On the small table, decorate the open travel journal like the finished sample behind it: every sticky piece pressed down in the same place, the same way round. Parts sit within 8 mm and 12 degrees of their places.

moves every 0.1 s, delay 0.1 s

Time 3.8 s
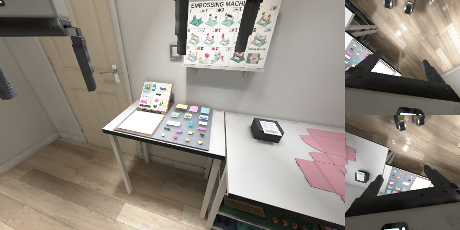C532 R520506317500600500404500472110e578472280 L450520303500600500404500472110e407478246 E484532

B546503573
B544503568
B539503561
B532502551
B524501538
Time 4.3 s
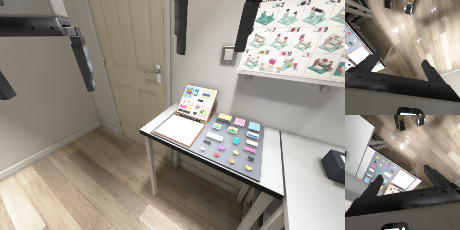C532 R520506317500600500404500472110e578472280 L450520303500600500404500472110e408478246 E484532

B515500523
R502500499 L502499500 B507500508
R502500499 B508500495
B519500485
B534499476
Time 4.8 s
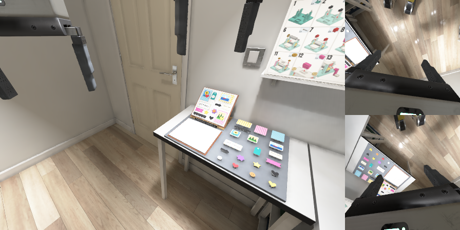C532 R520506317500600500404500472110e578472281 L450520303500600500404500472110e408478247 E484532

R500502504 B546499467
R501501503 L500502503 B555498460
B561497456
L501500501 B564497454
B564498454
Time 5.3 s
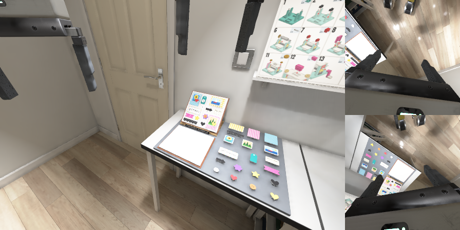C532 R520506317500600500404500472110e579472280 L450520303500600500404500472110e408478247 E484532

B560498456
B554498461
B544498468
B533499476
B519500486
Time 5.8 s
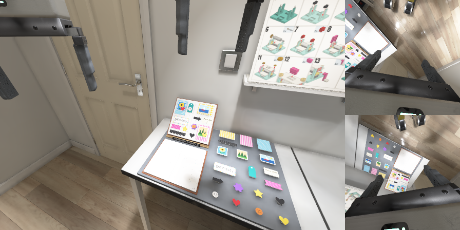C532 R520506317500600500404500472110e579472280 L451520303500600500404500472110e408478246 E484532

R499499498 L500499497 B507500495
hold
R500499498
hold
hold
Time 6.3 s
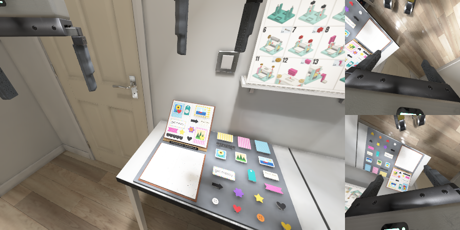C532 R520506317500600500404500472110e578472281 L450520303500600500404500472110e408478247 E484532

hold
hold
R510510501500502500500e513509506
R520522502500504500500e527520512
R531533503500506500500e536528511
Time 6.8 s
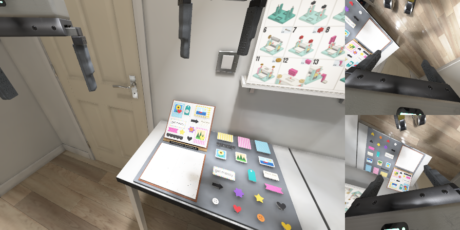C532 R523509317500600500403500474110e581473281 L450520303500600500404500472110e408478247 E484532

R536539502500508500500e540530504
R538541500500509500500e541535502
R539541500500509500500
R540541499500508500500e538541497
R540541498500508500500e535544495
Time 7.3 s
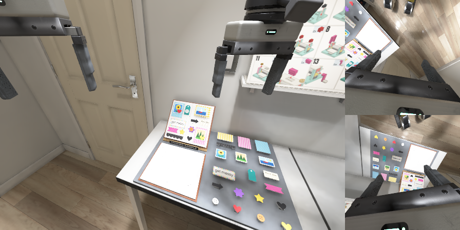C532 R542529318500600500401500489110e601490284 L450520303500600500404500472110e408478246 E484532

R540541496500509500500
R539540495499509499500
R539540495499508499500
R540540494500508500500
R540540492500508500500
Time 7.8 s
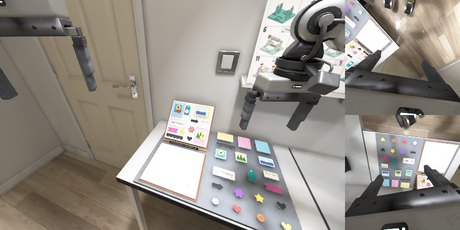C532 R563551315500600500400500504110e619515277 L450520303500600500404500472110e408478246 E484532

R540539491500509500500
R540539490500509499500e512548464
R540539490500508499500e508538460
R540539489500508499500e506527455
R540538488500509500500e503517454
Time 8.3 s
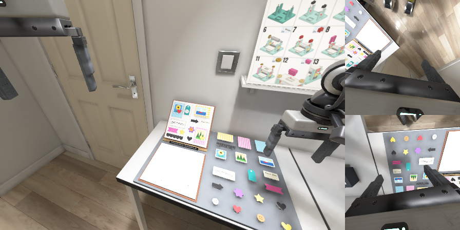C532 R584573310500600500402500520110e626541260 L450520303500600500404500472110e408478246 E484532

R540538487500509500500e502506452
R539537487500508499500e500501457
R534531488500507499500
R526524490500505500500
R514513494500503500500
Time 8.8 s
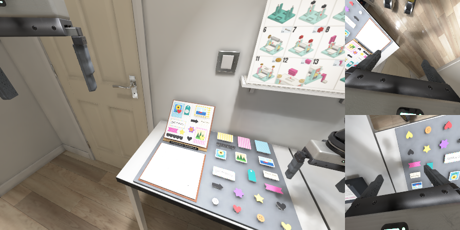C532 R604591304500600500406500534110e627546237 L450520303500600500404500472110e408478246 E484532

R505504498
hold
hold
E498502
E482513
E457532
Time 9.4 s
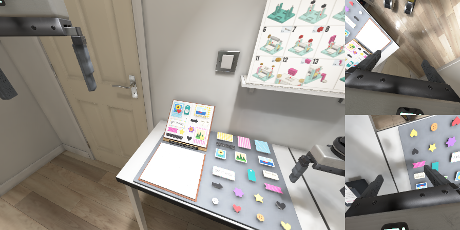C532 R606593303500600500406500535110e626547234 L450520303500600500404500472110e408478246 E483533

E434549
E429553
E446540
hold
hold
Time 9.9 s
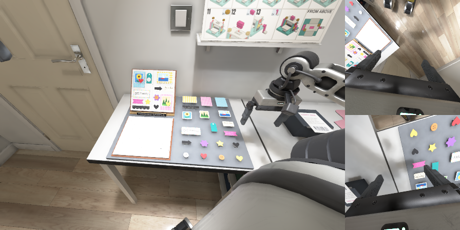C545 R580588333500600500400500507110e619542273 L430515288500600500416500445110e406473221 E467545

hold
hold
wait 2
R494509508500500500477
R488519517500500500460
R483529525500500500460e494492530
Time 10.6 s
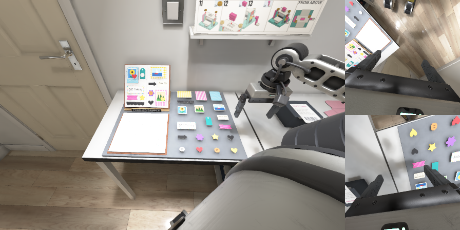C546 R576589336500600500400500504108e617541278 L429515286500600500418500443110e406473219 E465546

R480534530500500500485e490490538
R479536533e485483545
R479534533501500500500e481477547
R481524527e481480539
R485513520
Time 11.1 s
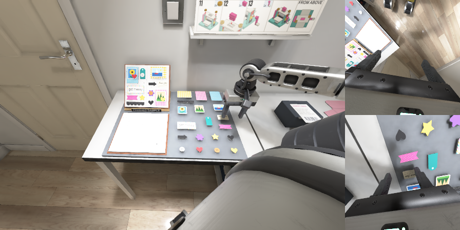C546 R566607352500600500400500504063e611533299 L429515286500600500418500443110e406473219 E465546

R492504511
R497501504
hold
R500500500
hold
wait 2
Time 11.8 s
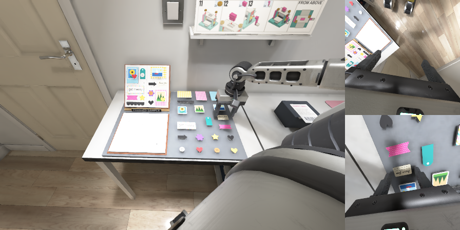C546 R562610357500600500400500504063e607530306 L429515286500600500418500443110e406473219 E465546

R500500499
hold
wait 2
R500505500
R500509500
R500509500
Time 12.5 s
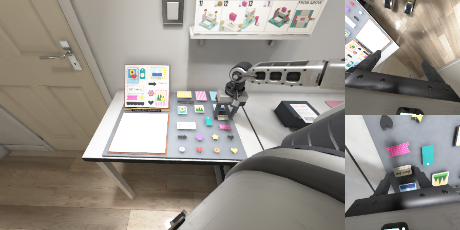C546 R562611357500600500400500504063e607530306 L429515286500600500418500443110e406473219 E465546

R500507500
hold
R500502500
hold
R500500500500500500482
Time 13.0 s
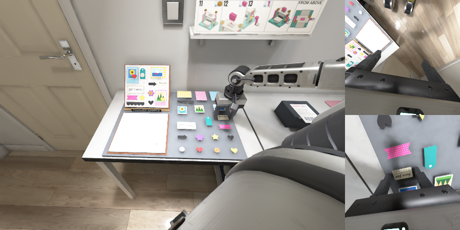C546 R562614357500600500400500504063e606530307 L429515286500600500418500443110e406473219 E465546

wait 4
R500500500500500500495
hold
hold
R500495500
R498490500
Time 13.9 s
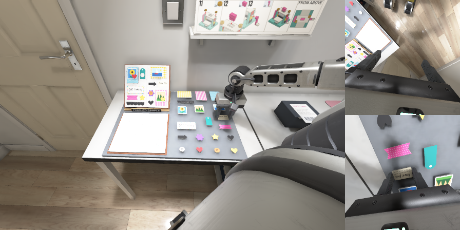C546 R562614357500600500400500504049e606530307 L429515286500600500418500443110e406473219 E465546

R487487497
R473488494
R458493491
R448498489
R444500487
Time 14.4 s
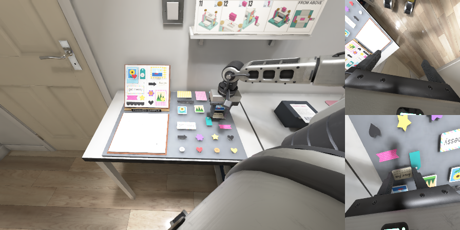C546 R552609355500600500400500504049e603529311 L429515286500600500418500443110e406473219 E465546

R444500487
R444500488
R444500487
R444500487
R444500488
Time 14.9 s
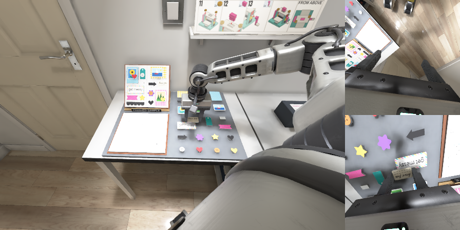C546 R522609348501600500400501504049e585526327 L429515286500600500418500443110e406473219 E465546

R444500488
R446501488
R454506490e455502511
R465511492e464503507
R481508496
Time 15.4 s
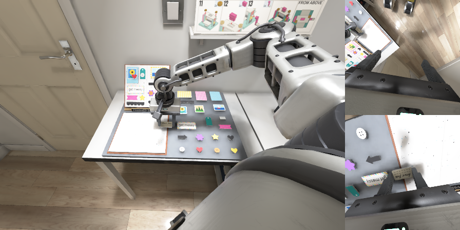C546 R493610342501600500400501504049e559527337 L429515286500600500418500443110e407473219 E465546

R493503499
hold
hold
R501502500
R501504500
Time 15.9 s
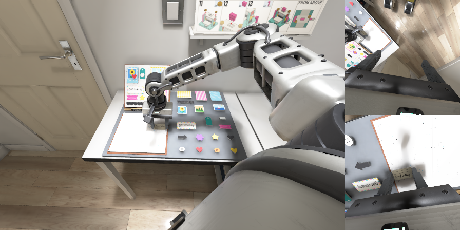C546 R488612341500600500400500504049e554527338 L429515286500600500418500443110e406473219 E465546

R501504500
R500503500500500500510
R500501500500500500506
hold
hold
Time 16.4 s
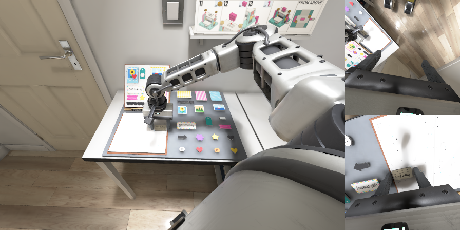C546 R488614341500600500400500504058e554528338 L429515286500600500418500443110e406473219 E465546

hold
R500496500
R500493500
R500494500
hold
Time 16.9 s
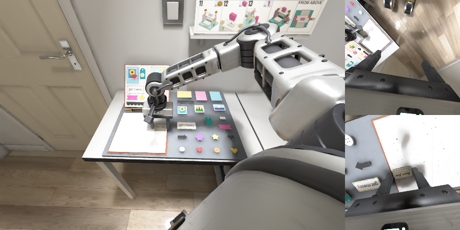C546 R488612341500600500400500504055e554527338 L429515286500600500418500443110e406473219 E465546

R500500501
R500500501500500500461
hold
hold
hold
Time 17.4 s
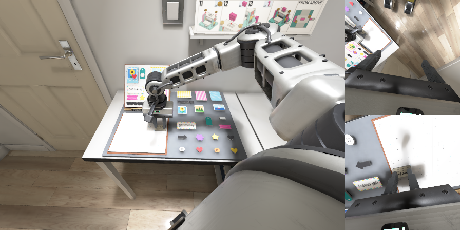C546 R488611342500600500400500504016e554527338 L429515286500600500418500443110e406473219 E465546

R500501500
R500505500
R500509500
R500507500
hold
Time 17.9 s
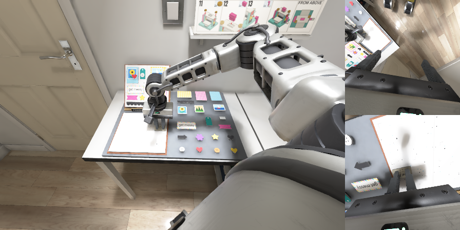C546 R488613342500600500400500504016e554528338 L429515286500600500418500443110e406473219 E465546

hold
R500500500
R502494501500500500515
R512489506
R523488513500500500516
R536493521
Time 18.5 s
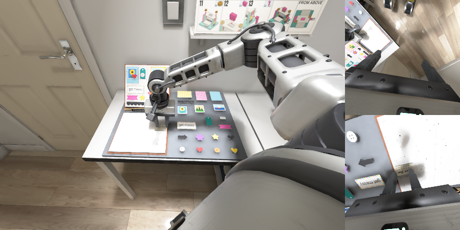C546 R492610343500600500400500504044e557527337 L429515286500600500418500443110e407473219 E465546

R543497526500500500515
R547500529
R544500532500500500516
R536500539e516499493
R525501546500500500515e501500500
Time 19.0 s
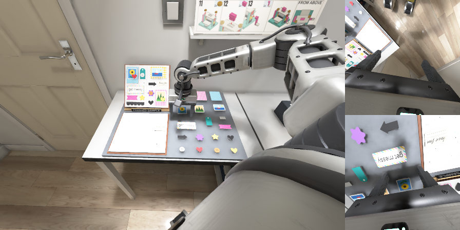C546 R514609358500600500400500504078e575527332 L429515286500600500418500443110e406473219 E465546

R513502552e486502506
R504503554
R500502555
R500501553
R499503545
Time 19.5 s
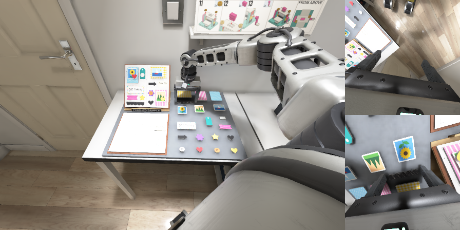C546 R520610386500600500400500504093e567529335 L429515286500600500418500443110e406473219 E465546

R499506535
R499506519
hold
R500500501
hold
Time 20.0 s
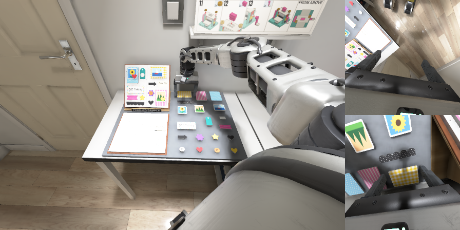C546 R519611398500600500400500504093e552534337 L429515286500600500418500443110e406473219 E465546

hold
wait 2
R499505500
R499508500
R499507500
R500503500
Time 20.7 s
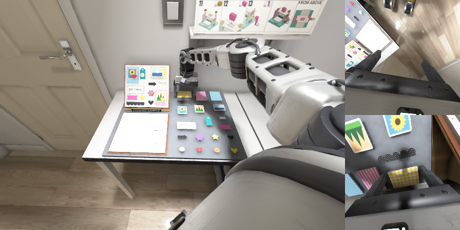C546 R519613398500600500400500504093e551535337 L429515286500600500418500443110e406473219 E465546

hold
hold
R500500500500500500482
hold
hold
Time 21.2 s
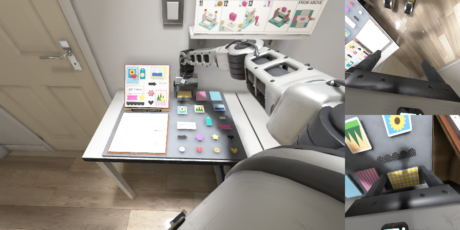C546 R519614398500600500400500504079e551536337 L429515286500600500418500443110e406473219 E465546

hold
R500500500500500500494
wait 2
R500495500
R500490498
R499489488
R498491476
R498495463
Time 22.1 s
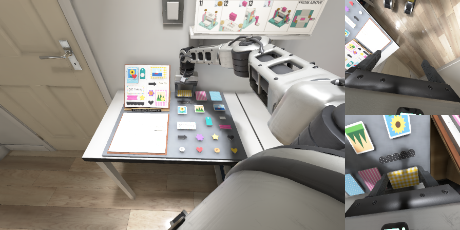C546 R519611396500600500400500504079e555533337 L429515286500600500418500443110e407473219 E465546

R497498454
R497499449499500500500
R496497449e526489492 Le500500499
R496498449
R494499450
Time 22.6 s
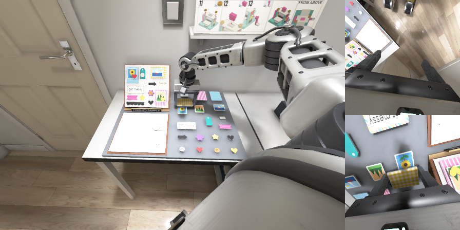C546 R517609373500600501400500504079e572527333 L429515286500600500418500443110e406473219 E465546

R487500453
R477500459
R464500474
R455501488
R450501497e453499513
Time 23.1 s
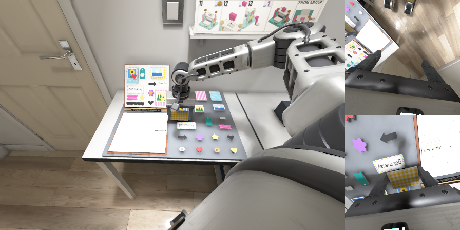C546 R507608351500600500400500504079e572526333 L429515286500600500418500443110e406473219 E465546

R451501500
R458505501
R468510501
R483508501
R494503500
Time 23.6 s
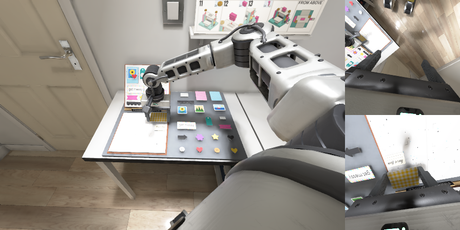C546 R485611351500600500400500504079e550528338 L429515286500600500418500443110e407473219 E465546

hold
hold
R501502501
R501504501
R501504501
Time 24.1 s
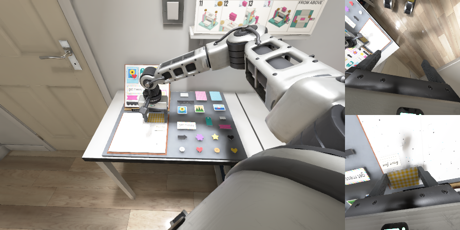C546 R483612351500600500400500504079e548528338 L429515286500600500418500443110e407473219 E465546

R500503500500500500510
R500502500500500500506
hold
hold
R500499499
R500496499
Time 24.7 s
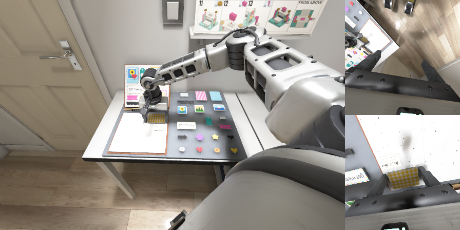C546 R483613351500600500400500504085e548529338 L429515286500600500418500443110e407473219 E465546

R500493502
R500494509
R500497516
R500500512
hold
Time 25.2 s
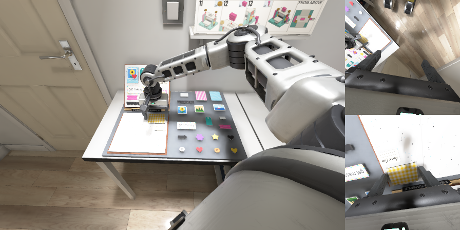C546 R483611354500600500400500504085e548528338 L429515286500600500418500443110e407473219 E465546

hold
R500500500500500500461
hold
hold
hold
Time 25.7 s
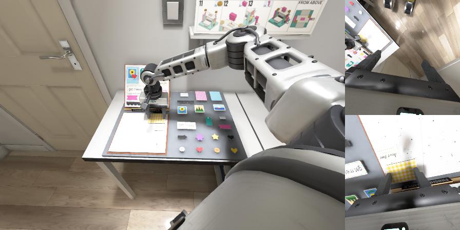C546 R483611356500600500400500504046e548529338 L429515286500600500418500443110e407473219 E465546

R500501500
R500505500
R500508500
R500507500
hold
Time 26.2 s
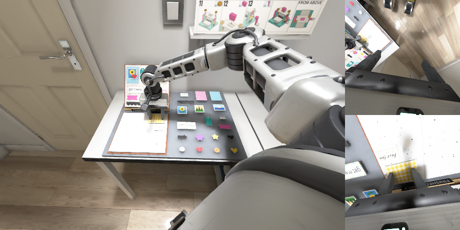C546 R483613356500600500400500504046e547529338 L429515286500600500418500443110e406473219 E465546

hold
R500499500
R502494499
R510489494
R521488488
R533492483
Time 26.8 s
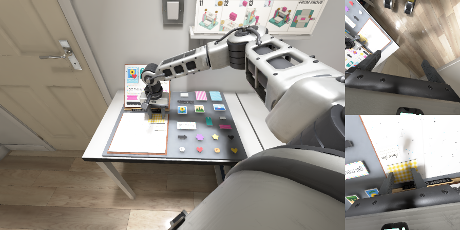C546 R485610354500600500400500504046e550528338 L429515286500600500418500443110e407473219 E465546

R540498479e540492493
R542500477
R542500476
R543500476
R543500476
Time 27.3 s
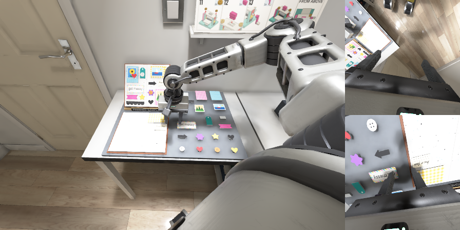C546 R505608343500600500400500504046e571524334 L429514286500600500418500443110e407472219 E465546

R543500476
R542501477
R535506481
R526509486
R515507492
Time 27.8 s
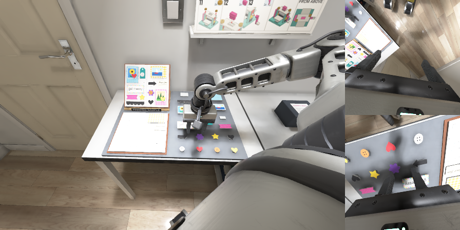C546 R526609331500600500400500504046e593527321 L429514286500600500418500443110e407473219 E465546

hold
hold
hold
hold
R500505500
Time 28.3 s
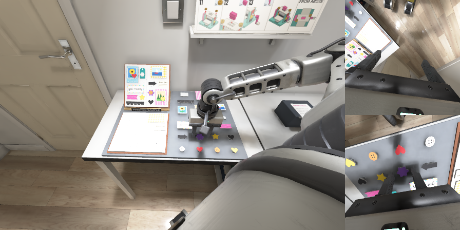C546 R530610329500600500400500504046e596528318 L429514286500600500418500443110e407473219 E465546

R500509500
R500507500
R500503501
hold
hold
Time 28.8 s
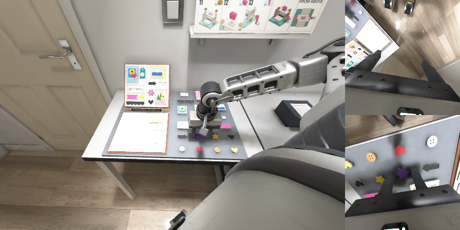C546 R530613329500600500400500504046e595529319 L429514286500600500418500443110e407472219 E465546

R500500500501500500483
hold
R500500499500500500500
hold
hold
R500500500500500500495
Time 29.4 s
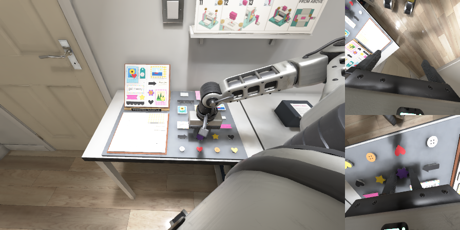C546 R530613329500600500400500504033e595529319 L429514286500600500418500443110e407472219 E465546

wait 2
R500495500
R498489500
R487487501
R475489500
R461493501
R452498501
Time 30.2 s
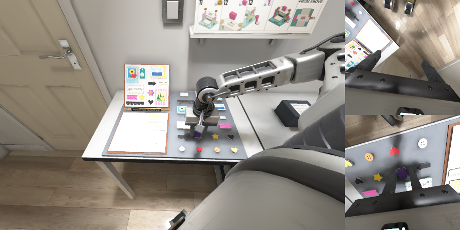C546 R525608329500600500400500504033e592528322 L429514286500600500418500443110e407472219 E465546

R448500501
R448500500
R449500500
R449500501
R448500501
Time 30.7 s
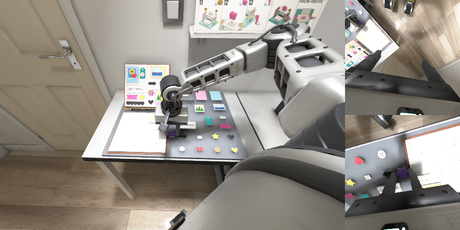C546 R498608330501600500400501504033e565527335 L429514286500600500418500443110e407472219 E465546

R450501501
R458506500
R468510500
R482508500
hold
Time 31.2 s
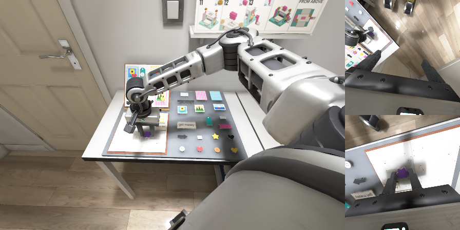C546 R475610330501600500400501504033e542530338 L429514286500600500418500443110e407472219 E465546

R500500501
hold
hold
R500502500
R501505500
